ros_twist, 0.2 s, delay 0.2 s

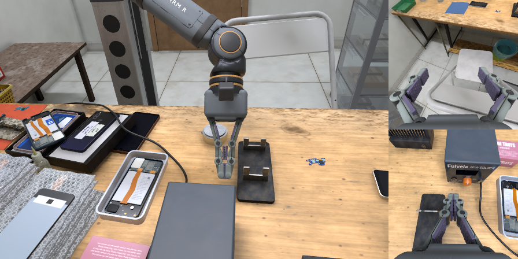R 291 -648 58, 2 -67 -74, -100 -3 0, 0. L 556 72 206, 39 -67 -63, -90 -41 -11, 106. Camera 313 -1028 445, -15 78 -61, 99 14 -7

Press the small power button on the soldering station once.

right_twist: {linear: {x: 0.000, y: 0.000, z: 0.000}, angular: {x: 0.00, y: 0.00, z: 0.00}}
right_gripper: {position: 0.000}
left_twist: {linear: {x: 0.000, y: 0.000, z: 0.000}, angular: {x: 0.00, y: 0.00, z: 0.00}}
left_gripper: {position: 0.106}
